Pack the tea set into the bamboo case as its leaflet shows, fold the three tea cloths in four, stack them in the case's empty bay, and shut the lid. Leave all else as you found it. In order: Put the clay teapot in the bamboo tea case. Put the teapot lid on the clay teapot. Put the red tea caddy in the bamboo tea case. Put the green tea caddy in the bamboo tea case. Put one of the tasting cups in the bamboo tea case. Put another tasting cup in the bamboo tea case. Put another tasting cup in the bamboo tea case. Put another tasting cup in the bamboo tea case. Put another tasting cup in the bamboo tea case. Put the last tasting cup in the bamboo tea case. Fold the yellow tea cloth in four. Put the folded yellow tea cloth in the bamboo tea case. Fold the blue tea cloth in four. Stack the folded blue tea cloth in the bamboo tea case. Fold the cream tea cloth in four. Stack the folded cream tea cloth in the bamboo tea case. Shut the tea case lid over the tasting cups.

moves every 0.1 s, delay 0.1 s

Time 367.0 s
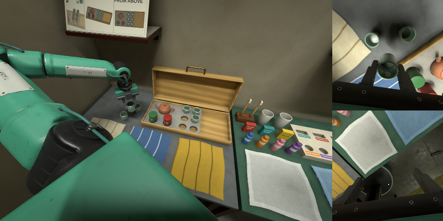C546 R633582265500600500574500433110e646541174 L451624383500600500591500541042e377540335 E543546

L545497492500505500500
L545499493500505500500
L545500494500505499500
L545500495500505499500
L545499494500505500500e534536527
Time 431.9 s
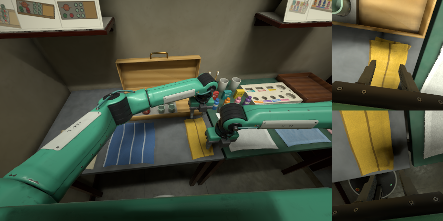C549 R553634316500600500600500509050e642560299 L541634362500600500600500508050e455584328 E497549

R499500500501503500500 L493500497
R498500502501507500500 L485499496
R497500504500513500500 L473498494
R496499505500516500500 L466497492
R496499506500518500500 L462497492
R496499506500518500500 L461497492e461506499
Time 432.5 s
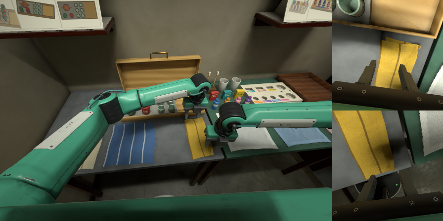C549 R552634317500600500600500493050e642561300 L532633360500600500600500508050e444584329 E497549

R497499506500518500500 L461497491
R496499506500518500500 L461497491
R496500506500518500500 L461496491
R496501507500518500500 L461497492
R496503508501518500500 L461497492
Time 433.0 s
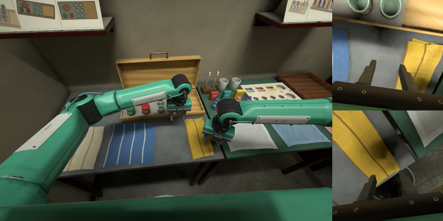C549 R551633321500600500592500461050e640562302 L512631356500600501600500508050e424586328 E497549

R495505510501518500500e493499508 L462497491
R495506511500518500500e493501508 L462497490
R494506511500518500500e493503508 L463498488
R495507510500518500500 L465498484
R495507510500517500500 L467499479
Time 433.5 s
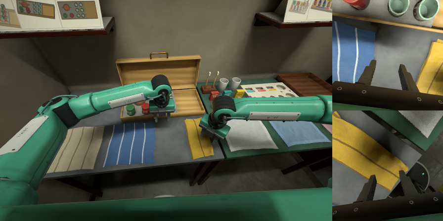C549 R548635326500600500575500433050e637563306 L492629351500600501600500508050e404586323 E497549

R495507511501517500500 L468500477499500500500
R495507510501518500500 L468501476e468504482
R495507510500518500500 L468501475
R495507510500518500500 L468501475
R495507511500518500500 L468501476
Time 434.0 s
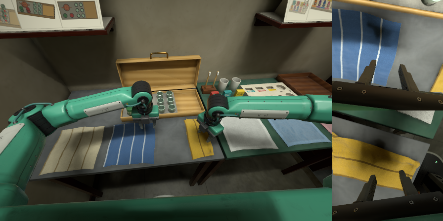C549 R546639332500600500552500415050e634566309 L477629341500600500600500508050e387587314 E497549

R496506511500518500500 L469501476
R495506510500518500500 L469500476
R495507510501517500500 L471500477
R496506508501514500500 L476500482
R498504506500510500500 L484501487
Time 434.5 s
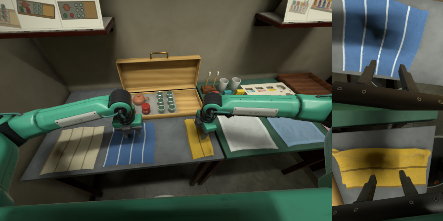C549 R543642338500600500520500402050e631569312 L460629328500600500600500508050e371585302 E497549

R499502502500505500500 L492501493
hold
hold
hold
hold
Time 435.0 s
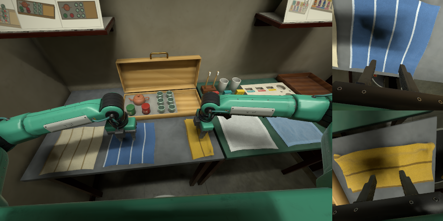C549 R543643340500600500510500401050e630570313 L455629324500600500600500508050e367585298 E497549

hold
R501501499
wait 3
R501506500
R501511501
R502517502e496504502
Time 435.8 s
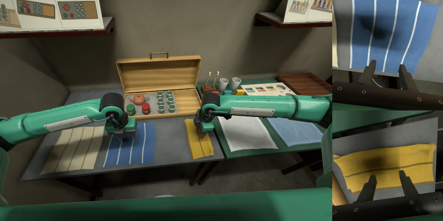C549 R543645340500600500510500401050e630570312 L455629325500600500600500508050e367585298 E497549

R502520502
R502520501
R501516500
R501510500
R500505500
